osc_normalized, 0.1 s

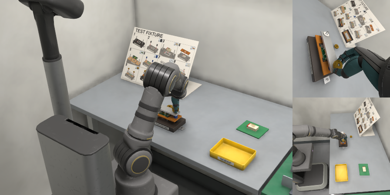R 515 144 93, 0 -1 -100, 83 56 0, 21, tips 14 22 104, 21 57 105, 6 55 105. Base. Camera -611 -636 952, 66 56 -50, 62 -78 -5

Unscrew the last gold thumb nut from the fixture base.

[0.000, 0.000, 0.000, 0.000, 0.000, 0.000, 0.44, 0.000, 0.000, 0.000, 0.000, 0.000, 0.000, 0.000, 0.000, 0.000, 0.000, 0.000, 0.000]
